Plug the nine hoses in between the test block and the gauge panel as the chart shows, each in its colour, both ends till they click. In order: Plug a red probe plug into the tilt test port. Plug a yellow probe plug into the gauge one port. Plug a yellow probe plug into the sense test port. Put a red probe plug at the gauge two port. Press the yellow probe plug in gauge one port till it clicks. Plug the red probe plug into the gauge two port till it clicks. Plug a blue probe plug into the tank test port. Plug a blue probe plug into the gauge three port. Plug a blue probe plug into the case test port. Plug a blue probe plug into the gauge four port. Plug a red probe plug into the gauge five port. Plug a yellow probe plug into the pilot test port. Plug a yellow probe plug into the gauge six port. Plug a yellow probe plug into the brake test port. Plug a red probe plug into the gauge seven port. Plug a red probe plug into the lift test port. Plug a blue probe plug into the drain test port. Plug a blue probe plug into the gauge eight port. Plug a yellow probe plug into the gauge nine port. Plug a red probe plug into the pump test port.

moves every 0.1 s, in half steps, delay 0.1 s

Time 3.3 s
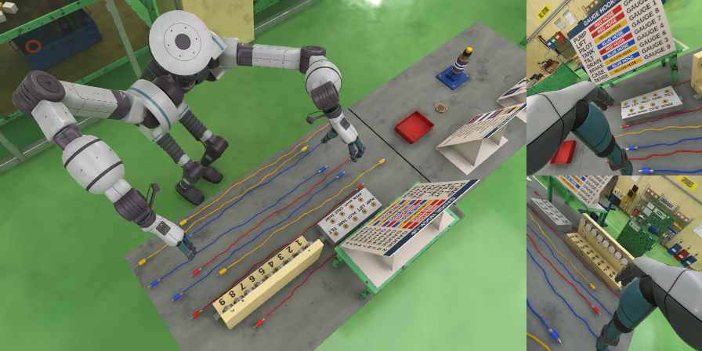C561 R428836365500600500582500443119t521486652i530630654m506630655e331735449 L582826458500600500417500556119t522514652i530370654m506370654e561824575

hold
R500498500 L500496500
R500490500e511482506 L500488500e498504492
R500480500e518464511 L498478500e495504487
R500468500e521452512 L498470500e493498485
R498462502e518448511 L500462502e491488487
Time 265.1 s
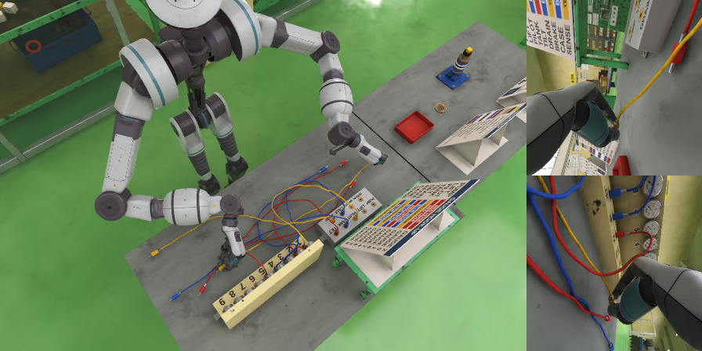C561 R465881357447566447562487422000t521545652i524575655m509556578e363836404 L638873481566566536441516579000t518454653i524425655m509446582e575822594

R496452513506520470500t502508497 L456406484468492514500t506477491i504525490m500499498
R497456515506520468500t502510497 L454414482469494516500t507477491m500498498
R495462515506522468500t501509498i501492498 L450428481469494516500
R496462513504522467500e492506510 L450432481467494517500
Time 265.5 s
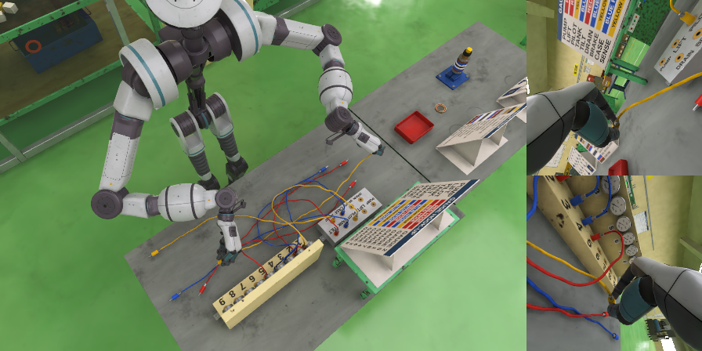C561 R464872360457579456547479415001t521544652i525575654m509556578e360836405 L628855477557579522435527571000t518454652i524425655m509444579e577817599

R498466513506522468500 L449438477469494518500
R500468512506520468500t501510497i501490497 L448444475469496518500e498500502
R502472512506520468500 L448454473471496518500t507479493i504522492
R502474510504520467500 L450460475471496520500t506482494i503520493
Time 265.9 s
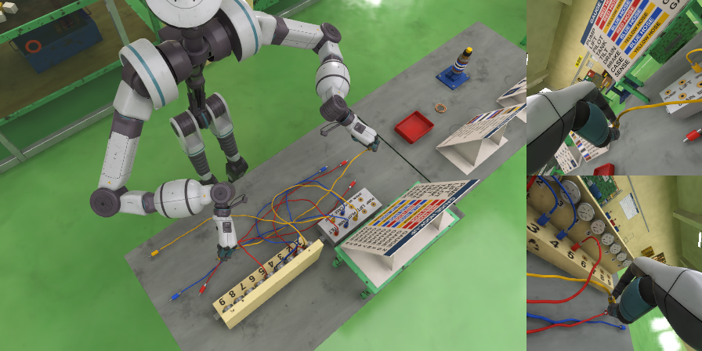C561 R465865363471589465528473408001t521545653i524575655m509556578e358837408 L617843471547588505429534562000t518454652i524425655m509444578e576816600

R503476507504522467500 L452468473471496520500t506488497i502514496
R503480506506522468500 L454474470471498520500t506490497i502511496
R505486505506520468500t502511497i502489497m500500501 L453484468474498521500
R506488501504520469500t502510497i502490497e498518521 L459490467476498523500t504489497e485530487
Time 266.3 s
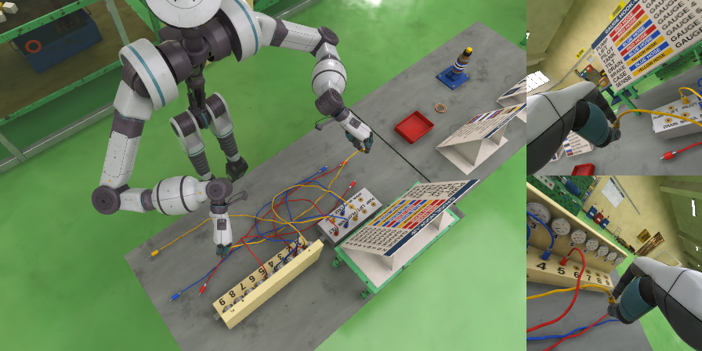C561 R466860364488595472508473404001t520545653i524575655m509556578e358841412 L607837465534593487423535553000t520455653i524425655m509444578e574821599

R508490500504520467500 L461498467476498523500e483532485
R510492498506520466500 L465500466476498523500e481534485
R509496496506520466500 L467510466476498525500e477540484
R511496492504522469500 L473512466478496525500e474540483
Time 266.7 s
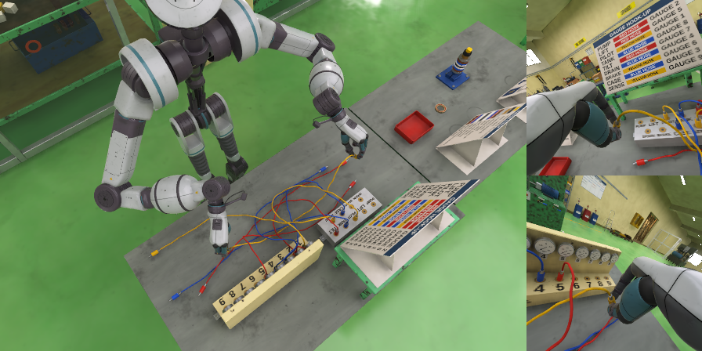C561 R469858364507597476489477403001t521545653i524575655m509556579e358845417 L598836457519594472417531547001t522456653i524425655m509444578e571827596

R514500489504522469500 L479520465479496527500
R515502485504520467500 L485526464479496527500
R517512484506520466500t502512496i501489497 L493538463481496528500
R519510480504520467500t502514495i501487496 L499540464481496528500t501488496i501511497
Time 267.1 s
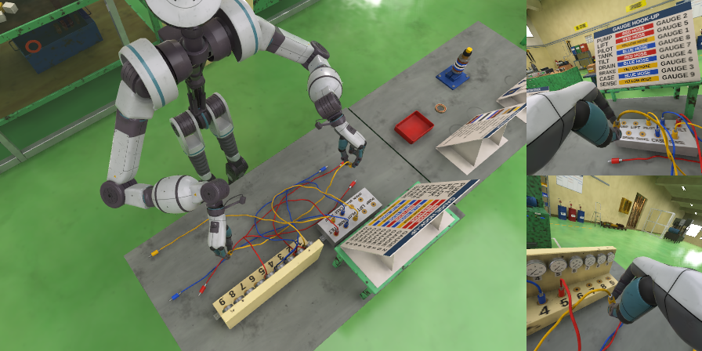C561 R472858362526594477470485406001t521545653i524575655m509556579e360851424 L594840449503591459411521540001t522456653i524425655m509444578e565835592

R520512476504520467500t502517494i502484495 L507542464481496528500
R523514471504520467500t503518494i503482494 L516550464483494528500t500486496i501512497
R524516467504520467500t503520493i503479493e528528529 L523554463483494528500t501485495i502515496
R526520464504520469500t504523491i504477491e530526527 L530560464485494527500t502482494i503517494
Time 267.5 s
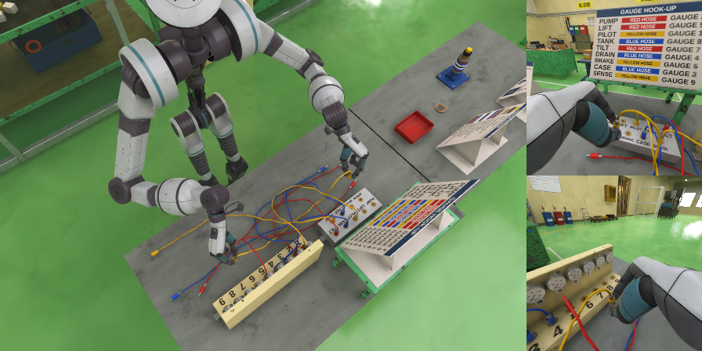C561 R478860357544586475455497411000t520545652i524575655m509556579e365858431 L595849441487584448407507535001t521455653i524425655m509444578e559843588

R527522460503516475500i504478492e532520518 L538564464490494522500t503480493i504520493
R530518457501510485500e535510501 L546560465499496515500t503478492i504522492
R527518460 L543554471503498507500t503475491i504524491
R521516471 L533542479505498505500
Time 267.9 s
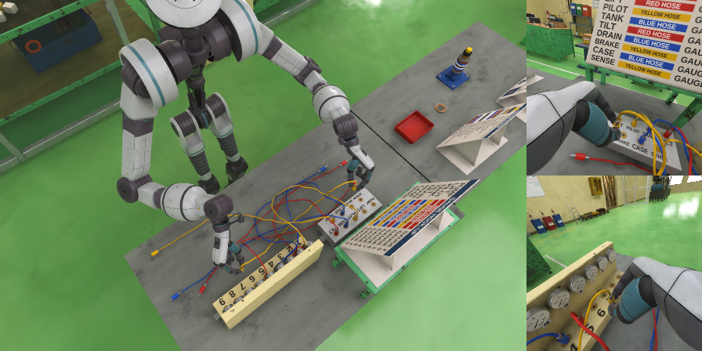C561 R484864348553580473447507415000t520546652i524574655m509556579e371861434 L602861434477579443406495533000t520455653i525426655m509444578e557848582

R511508484 L518524488
Lt505476491
R498500500t503517494i502484494m500500499 L500502502t506483494i502518494
Rt502510497i501491497 Lt506490497i500511496
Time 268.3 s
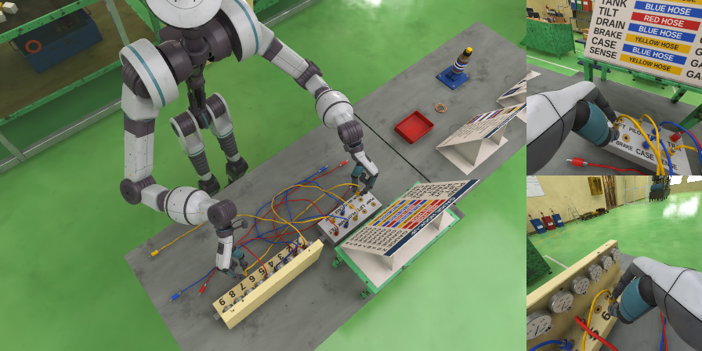C561 R486865345553580473447507415000t520546652i524574655m509556579e375861432 L606865432476579444405493532000t517454653i525426655m509444578e557848578

hold
hold
Li502511497
L500500500
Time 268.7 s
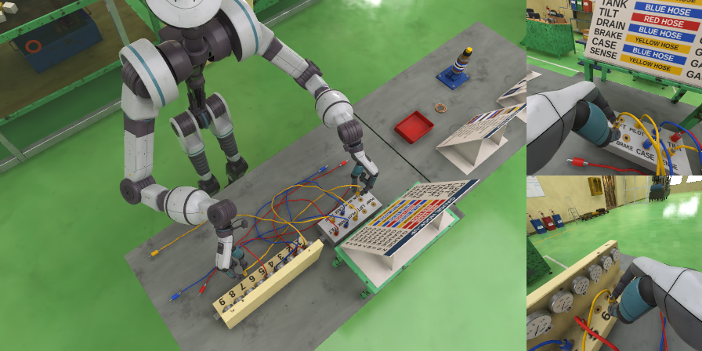C561 R486865345553580473447506415000t520545652i524575655m509556578e375861433 L606865432476579444405494532000t520455653i524425655m509444578e557848578

R500500500
hold
R504500497500500498500 L499502496
R518504488498498498500 L493504485500504498500
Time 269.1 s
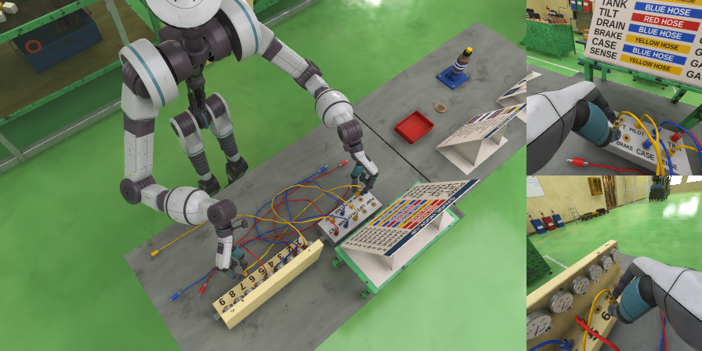C561 R486865345553580473447506415000t520545652i524575655m509556578e375861433 L606865432476580444405494532000t520455653i524425655m509444578e557848578

R533506479498496498500 L487506474501506496500
R542508474496494501500 L484506469501506496500
R540508474496494501500t503511496i502489497m500500501e527494481 L484510469499504496500e502504477
R535516479496496499500t503514495i502487496e520496486 L484518472500504498500e499506482
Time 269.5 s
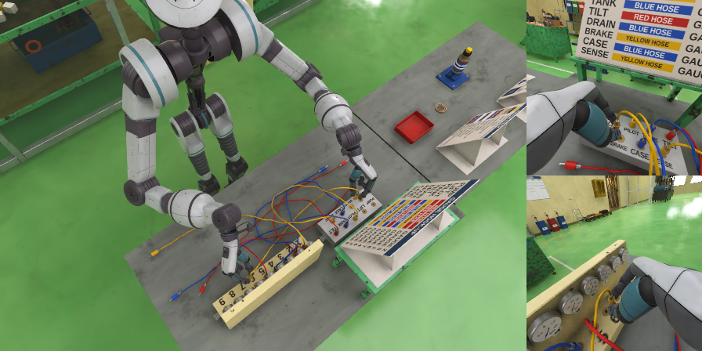C561 R492866341554579473450505414000t520545652i524575655m509556578e379861431 L603866427476580446406496535000t521455653i524425655m509444578e557849574

R528520484498496498500t503516494i502484495 L488522480500504498500
R515526493t503518494i502482494 L492524489
R506522497t503520493i503479493 L497522496
R500514500t502514496i502486496m500500499 L500514500
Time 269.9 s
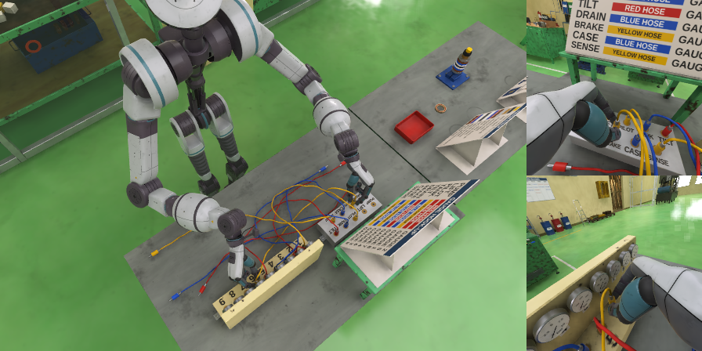C561 R497871338555579473451504413000t521546652i524575655m509556579e382861429 L601871423476581446407497537000t521455653i524425655m509444578e557851571

Rt502510497i501491497
hold
hold
hold
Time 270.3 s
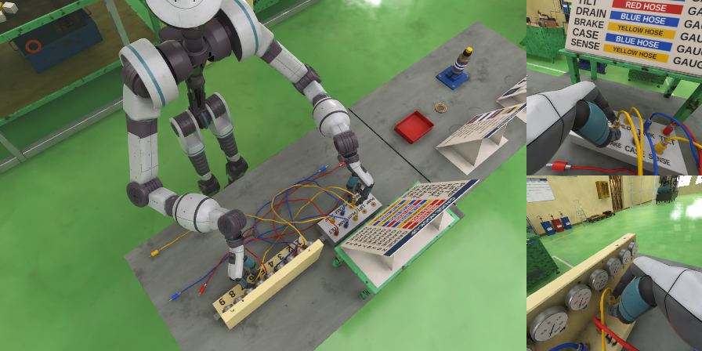C561 R497872338555579473452504413000t520545652i524575655m509556578e382861430 L601872423476581446407497537000t521455653i524425655m509444578e556851571

R498500500498500500500
R500502500499498504500 L500502500502502498500
R500504502499496506500 L500504500
R502504500 L500508500
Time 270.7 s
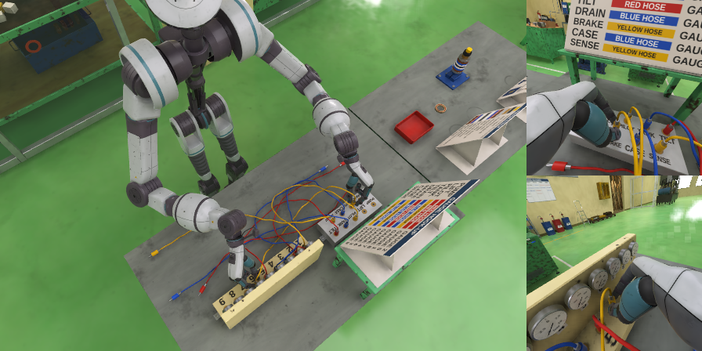C561 R497872338554580473452502412000t520545652i524575655m509556578e382861429 L601872423476581447407498538000t521455653i524425655m509444578e556851571

R500508500500498502500 L500510500
R500508500 L500510500
R500510500 L500508500t501489497
hold
